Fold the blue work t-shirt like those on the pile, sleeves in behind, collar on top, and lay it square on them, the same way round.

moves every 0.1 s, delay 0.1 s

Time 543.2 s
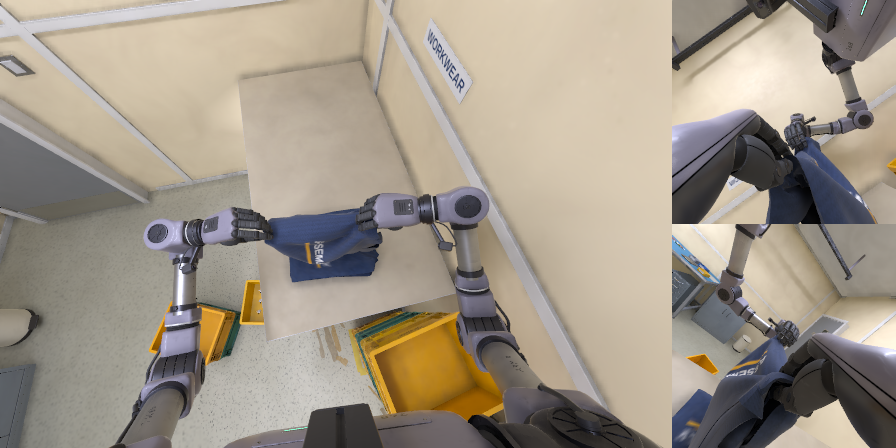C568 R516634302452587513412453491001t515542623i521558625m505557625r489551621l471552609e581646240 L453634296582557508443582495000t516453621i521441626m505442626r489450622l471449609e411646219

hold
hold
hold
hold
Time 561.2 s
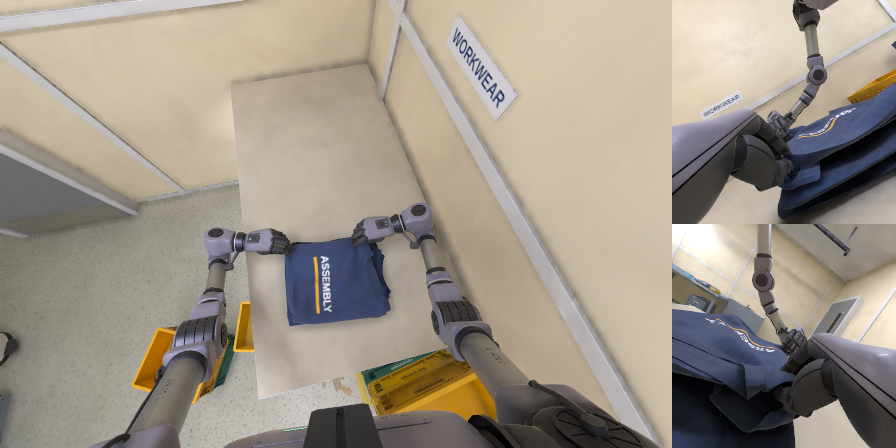C568 R517692307449584483416447491001t516542623i521558625m505557625r489551620l471552609e568647246 L454692301569573494427568493000t516453621i521441626m505442626r489450622l471449609e421643237

R500503506502501501500 L499502505502498502500
R500502503501501500500 L499502503
L499501501
hold
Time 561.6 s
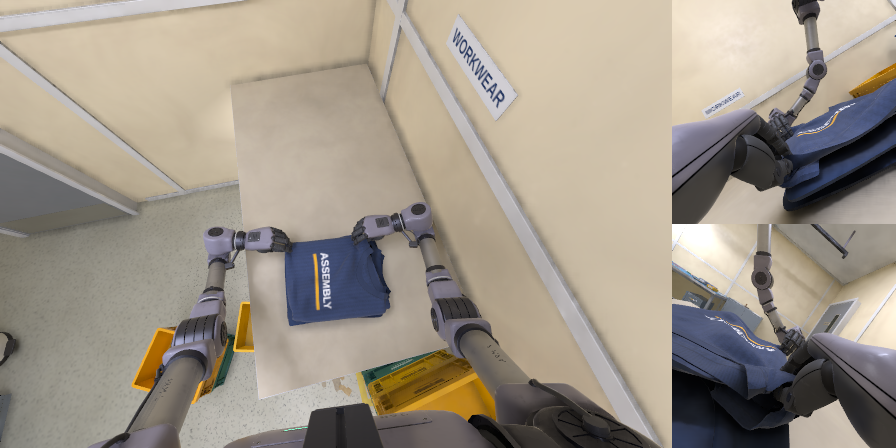C568 R517693309447584486416446491001t516542623i521558625m505557625r489551620l471552609e568647247 L453693303567574497426567492000t516453621i521441626m505442626r489450622l471449609e421643238

hold
hold
L500500500
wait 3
R501501501500500499500t505536479i498475489m500488495
R501501501501500497500t503524488i499483493m500492497r500501500l499503500
R501501500502501496500t500504498i500495498m500499499r499506501l499506500
R501501500501501496500t500495501i500500499m500501500r499506501l499506500
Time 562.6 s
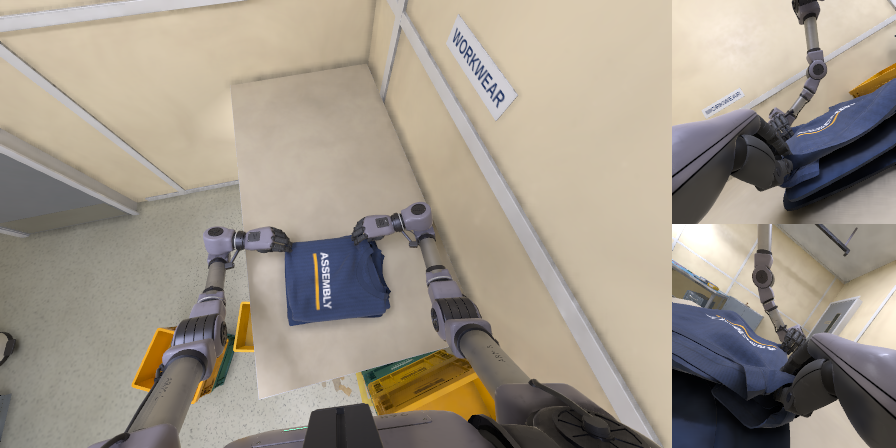C568 R518693309449585486415448491001t516541623i521558626m505557625r489551621l471553609e568647247 L453693303567574497426567492000t516453621i521441626m505442626r489450622l471449609e421643238

R502501500501501496500t500491501i500504500m500504500r499509501l499507500
R502500501501500496500t500494501i500502500m500501500r500505500l499503500
R502501500501500496500t499493501i500505500m500504500r500505500l499505500
R502501500502501496500t500498500i500502500m500502500r500502500l499503500
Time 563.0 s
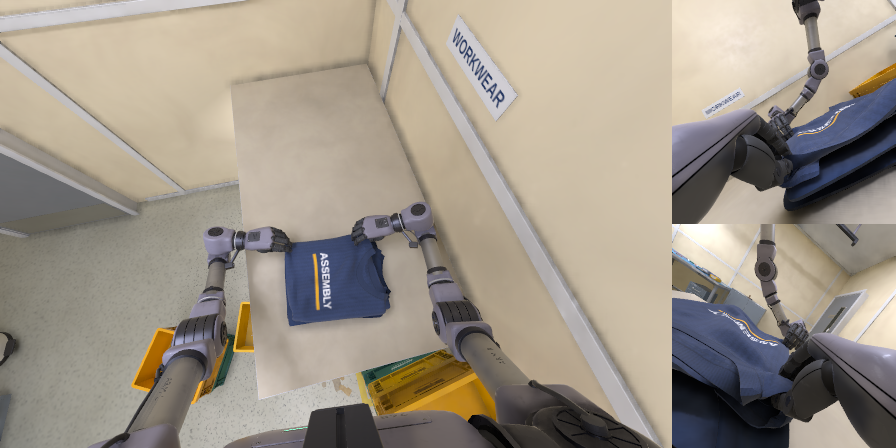C568 R519694309454588488412453491012t515534624i522560625m505560625r488561622l469560609e568647245 L454693303567574497426567492000t516453621i521441626m505442626r489450622l471449609e421643238

R503500500502501496500t500496500i500505500m500504500r500504500l499505500
R503500500501500496500t500499500i500501500m500501500r500501500l500502500
R503500501502500494500t500497500i500503500m500503500r500503500l499504500
R503501500503501492500m500501500l500502500
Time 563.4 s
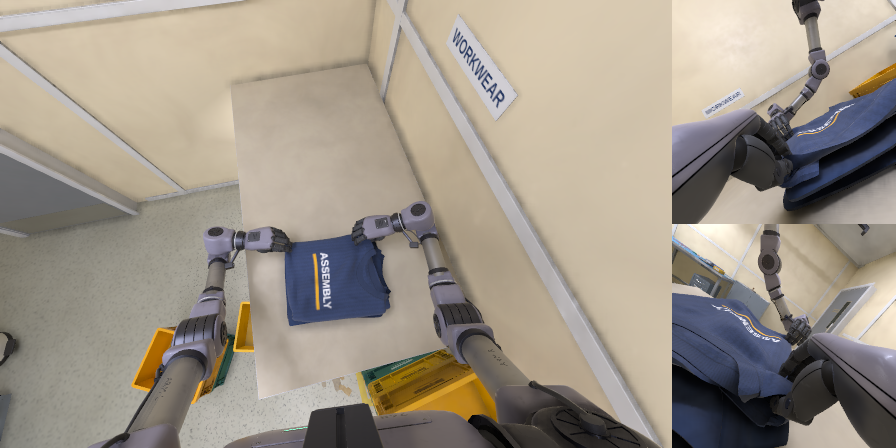C568 R520694309460591491409459491019t515530624i522564625m505564625r488564622l468565609e569648244 L454693303567574497426567492000t516453621i521441626m505442626r489450622l471449609e421643238

R503501500503501491500t500497500i500503500m500502500r500503500l500502500
R504500500503501490500t500499500i500501500
R504499501503501490500t500499500i500501500m500502499l500501500
R505500500503500491500t500499500
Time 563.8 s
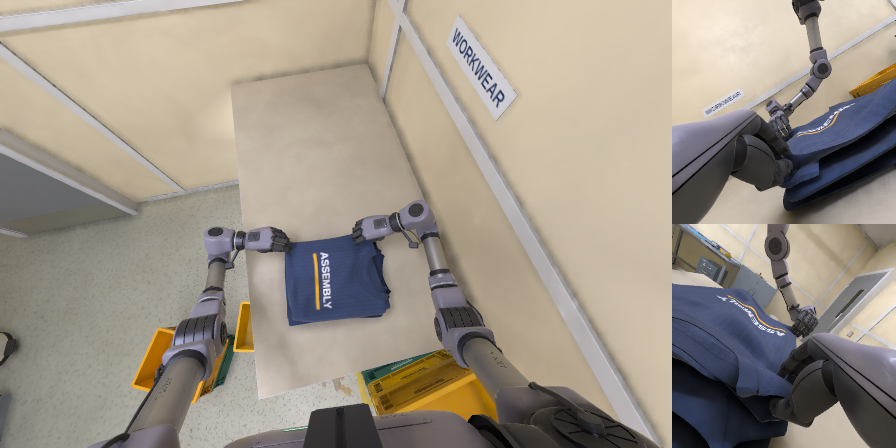C568 R522695310473596495404472490025t515527624i522567625m505567626r487567622l468567609e570648242 L453693303567574497426567492000t516453621i521441626m505442626r489450622l471449609e421643238

R505500500502500491500l500501500
R506500501501500492500
R506501501501500493500m500499500
R507501501501500492500
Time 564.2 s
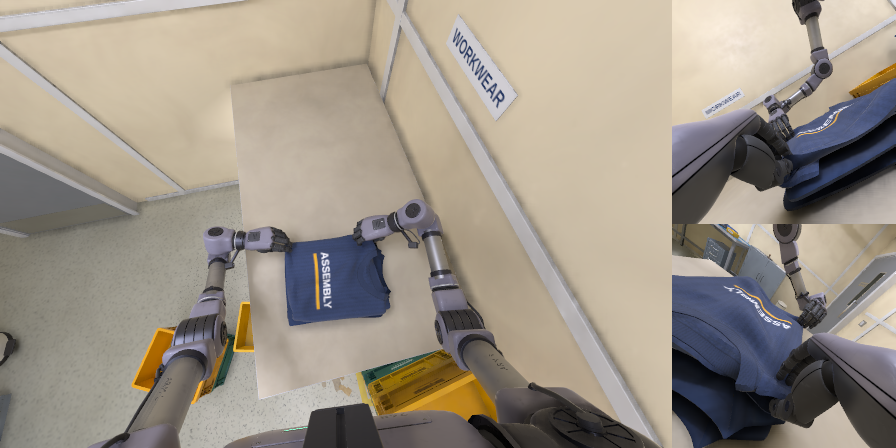C568 R524695310486599498402486490027t515527624i522568625m505569625r487568622l468568609e570649240 L453693303567574497426567492000t516453621i521441626m505442626r489450622l471449609e421643238

R507501500501500492500m500498500
R507500501501500493500m500498500
R508501501500500494500m500497500
R509501501500500496500i500498500
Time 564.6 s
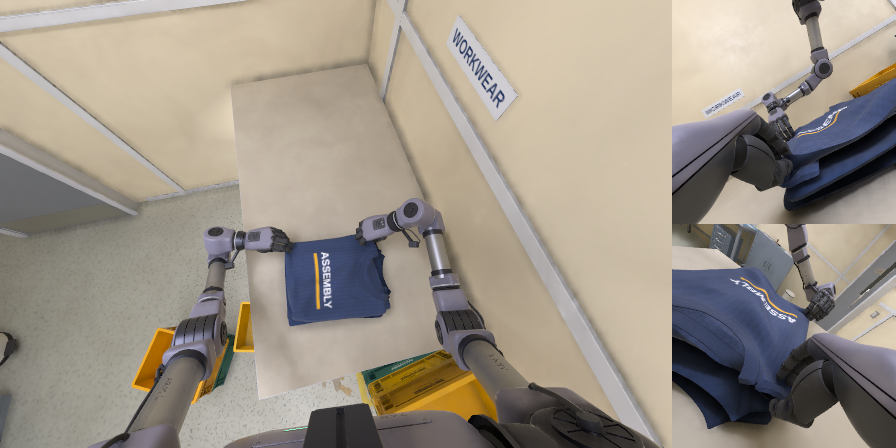C568 R528695310497600500401497490027t515527624i522568625m505568625r487568622l467568609e570649240 L453693303567574497426567492000t516453621i521441626m505442626r489450622l471449609e421643238

R510500501500500497500
R510500500500500496500
R509499501501500497500
R508499501501500497500m500501500
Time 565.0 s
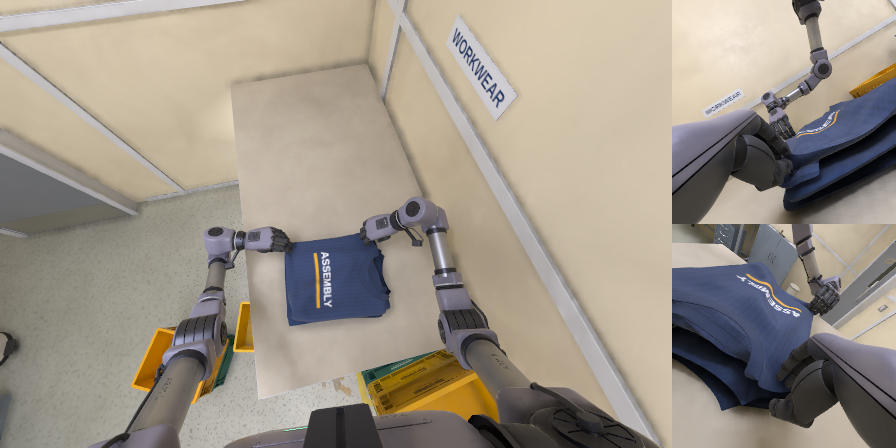C568 R532695311503600500401503490025t515527624i522567625m505566625r487568622l467568609e572648241 L454693303567574497426567492000t516453621i521441626m505442626r489450622l471449609e421643238

R509497501502500498500i500501500
R510493501503500500500
R509490500503500501500
R508488500503500501500t500499500m500501500r500501500l500501500
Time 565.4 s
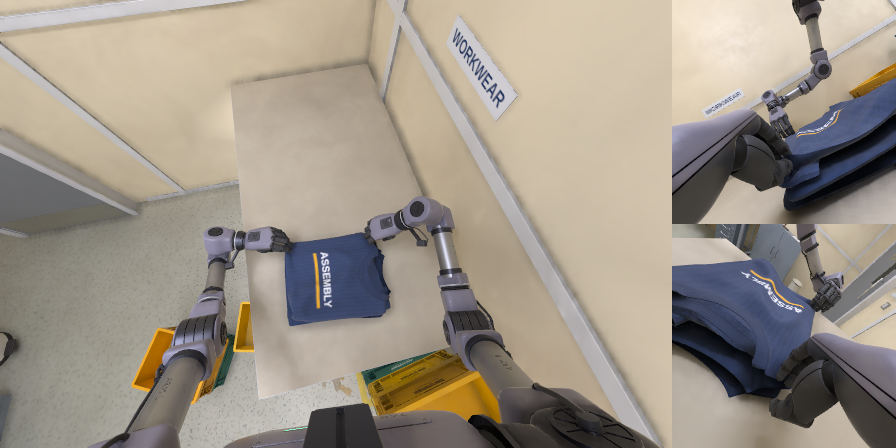C568 R536693311505600503401505490026t515526624i522567625m505567625r487568622l467568609e575648240 L453693303567574497426567492000t516453621i521441626m505442626r489450622l471449609e421643238

R507486500503499501500
R506485500503499501500t500499500i500501500m500501500l500501500
R506483500504500502500r500501500
R505481500504500503500t500499500i500501500m500501500l500501500
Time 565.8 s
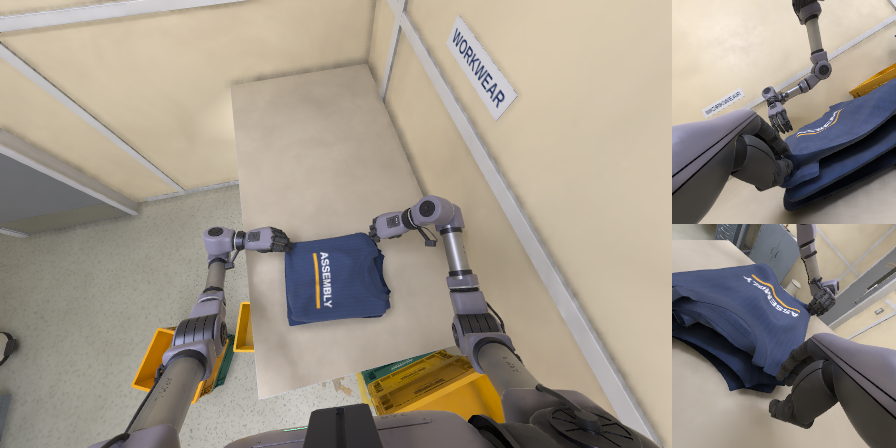C568 R540686311503600509401504489028t515525624i522568625m505568625r487568622l467569609e581647238 L453693303567574497426567492000t516453621i521441626m505442626r489450622l471449609e421643238

R505479500504500502500i500501500
R504478500503500502500t500498500i500501500m500501500r500501500l500501500
R504476499503500502500i500501500m500501500l500501500
R503477499503500502500
